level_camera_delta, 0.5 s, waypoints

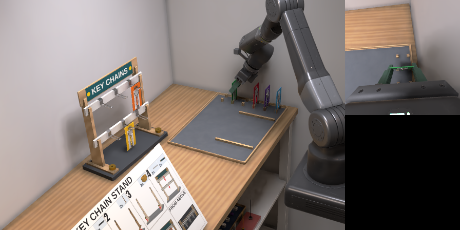R 188 1030 1940, -48 83 28, 51 1 86, 51. Base. Camera 1107, -4 51 86, 100 8 0

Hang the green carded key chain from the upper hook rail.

R487459487500500500490
